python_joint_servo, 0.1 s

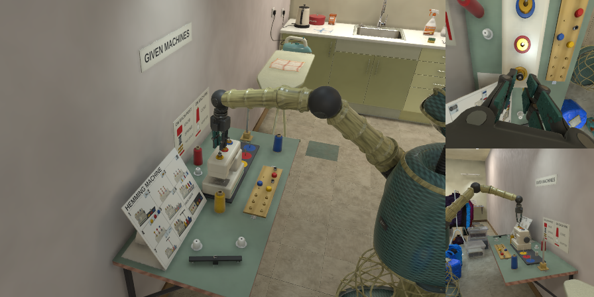R joints 133 -10 -45 81 40 -72 81, 813 -466 1040, 1 0 -100, -81 59 0, 22. Torso joints 511. Base. Camera 921 979 1933, -7 -84 -54, -100 7 2
arm.servo_j([2.329, -0.175, -0.794, 1.412, 0.693, -1.250, 1.420])
arm.gripper.move(0.022)
torso.move(0.511)
base.move(0.000, 0.000, 0.000)

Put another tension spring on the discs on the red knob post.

arm.servo_j([2.338, -0.176, -0.789, 1.429, 0.689, -1.242, 1.397])
